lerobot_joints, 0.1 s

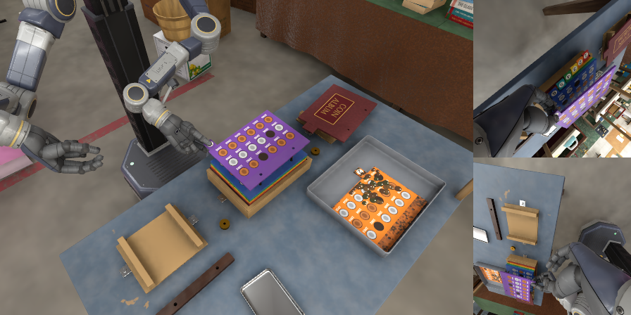R joints 61 59 -38 74 80 -106 119, 536 -353 213, 49 85 -20, -10 -18 -98, 19, tips 15 30 124, 24 64 125, 6 64 125, -10 40 66, -22 40 59. L joints -24 67 -85 50 8 -89 -94, 607 -97 115, 98 17 13, -8 -28 96, 0, tips 16 -42 124, 23 -58 125, 7 -55 124, -10 -43 56, -22 -41 51. Torso joints 566. Base. Camera 1064 -380 727, -47 40 -79, 66 75 -2
{"right_j1.pos": 61.2, "right_j2.pos": 59.4, "right_j3.pos": -37.7, "right_j4.pos": 74.2, "right_j5.pos": 80.0, "right_j6.pos": -105.7, "right_j7.pos": 119.4, "right_grip.pos": 20, "right_thumb_x.pos": 15.0, "right_thumb_y.pos": 29.6, "right_thumb_z.pos": 123.9, "right_index_x.pos": 23.9, "right_index_y.pos": 63.7, "right_index_z.pos": 125.4, "right_middle_x.pos": 6.2, "right_middle_y.pos": 63.6, "right_middle_z.pos": 125.4, "right_ring_x.pos": -9.8, "right_ring_y.pos": 40.1, "right_ring_z.pos": 66.1, "right_little_x.pos": -21.8, "right_little_y.pos": 39.6, "right_little_z.pos": 59.0, "left_j1.pos": -24.2, "left_j2.pos": 66.8, "left_j3.pos": -85.3, "left_j4.pos": 50.0, "left_j5.pos": 7.5, "left_j6.pos": -89.2, "left_j7.pos": -94.4, "left_grip.pos": 0, "left_thumb_x.pos": 15.9, "left_thumb_y.pos": -42.3, "left_thumb_z.pos": 123.5, "left_index_x.pos": 23.2, "left_index_y.pos": -57.6, "left_index_z.pos": 125.3, "left_middle_x.pos": 7.1, "left_middle_y.pos": -55.2, "left_middle_z.pos": 124.0, "left_ring_x.pos": -10.1, "left_ring_y.pos": -43.2, "left_ring_z.pos": 55.7, "left_little_x.pos": -21.8, "left_little_y.pos": -41.5, "left_little_z.pos": 50.6, "t1.pos": 565.8, "forward.pos": 0.0, "left.pos": 0.0, "turn_left.pos": 0.0}

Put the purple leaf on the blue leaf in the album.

{"right_j1.pos": 61.2, "right_j2.pos": 59.4, "right_j3.pos": -37.7, "right_j4.pos": 74.3, "right_j5.pos": 80.0, "right_j6.pos": -105.7, "right_j7.pos": 119.4, "right_grip.pos": 20, "right_thumb_x.pos": 15.2, "right_thumb_y.pos": 29.5, "right_thumb_z.pos": 123.9, "right_index_x.pos": 24.2, "right_index_y.pos": 64.5, "right_index_z.pos": 125.5, "right_middle_x.pos": 6.5, "right_middle_y.pos": 63.8, "right_middle_z.pos": 124.5, "right_ring_x.pos": -9.8, "right_ring_y.pos": 40.0, "right_ring_z.pos": 66.1, "right_little_x.pos": -21.6, "right_little_y.pos": 39.6, "right_little_z.pos": 59.1, "left_j1.pos": -24.3, "left_j2.pos": 66.8, "left_j3.pos": -85.5, "left_j4.pos": 49.8, "left_j5.pos": 7.3, "left_j6.pos": -89.3, "left_j7.pos": -94.3, "left_grip.pos": 1, "left_thumb_x.pos": 14.9, "left_thumb_y.pos": -83.8, "left_thumb_z.pos": 96.3, "left_index_x.pos": 18.6, "left_index_y.pos": -31.6, "left_index_z.pos": 112.1, "left_middle_x.pos": 4.5, "left_middle_y.pos": -37.8, "left_middle_z.pos": 113.6, "left_ring_x.pos": -10.2, "left_ring_y.pos": -43.5, "left_ring_z.pos": 55.6, "left_little_x.pos": -21.0, "left_little_y.pos": -40.7, "left_little_z.pos": 51.4, "t1.pos": 565.8, "forward.pos": 0.0, "left.pos": -0.2, "turn_left.pos": 0.0}
